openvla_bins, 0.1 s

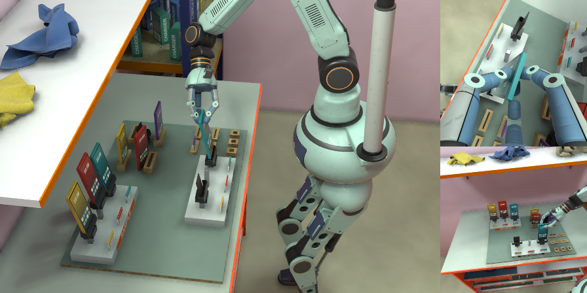R -53 -81 1697, 3 99 -15, -97 6 23, 9, tips 0 -11 147, 11 8 147, -11 8 147. Base. Camera 1231, 0 -77 -63

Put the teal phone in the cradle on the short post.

128 129 129 128 128 128 0 128 128 128 128 128 128 128 128 128 128 128 128
